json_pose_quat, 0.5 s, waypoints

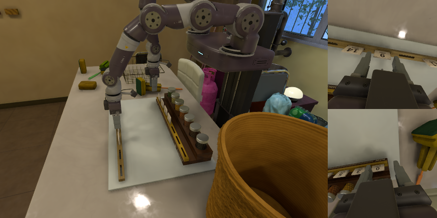R 323 -139 122, 0 1 -100, 0 -100 -1, 59. L 541 98 70, 0 1 -100, 0 -100 -1, 59. Base. Camera 512 809 582, -22 -81 -54, -97 24 3
{"right": {"position": [0.323, -0.139, 0.122], "rotation": [0.003, -1.000, -0.001, -0.001], "gripper": 0.059}, "left": {"position": [0.541, 0.098, 0.070], "rotation": [0.003, -1.000, -0.001, 0.001], "gripper": 0.059}, "base": [0.000, 0.000, 0.000]}

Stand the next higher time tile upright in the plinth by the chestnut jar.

{"left": {"position": [0.542, 0.099, 0.043], "rotation": [0.003, -1.000, -0.001, 0.000]}}
